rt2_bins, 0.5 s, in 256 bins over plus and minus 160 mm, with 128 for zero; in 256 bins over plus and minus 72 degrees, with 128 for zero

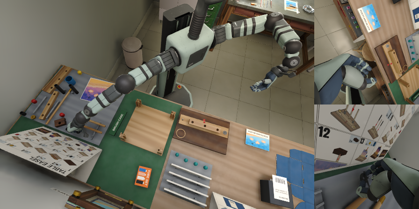R 83 -836 45, 0 1 -100, -40 -92 0, 10, tips 15 23 91, 15 54 92, 5 38 55, -8 35 49. L 474 139 244, -32 -91 -28, -39 -14 91, 20, tips 12 -23 105, 18 -55 105, 3 -55 105, -10 -56 102. Base. Camera 526 -590 962, -33 26 -91, 55 83 3

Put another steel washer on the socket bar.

0 161 159 148 128 127 131 255 128 128 128 128 128 128 128 128 128 128 128 128 128 128 128 128 128 128 194 128 128 128 128 128 128 128 128 128 128 128 128 128 128 128
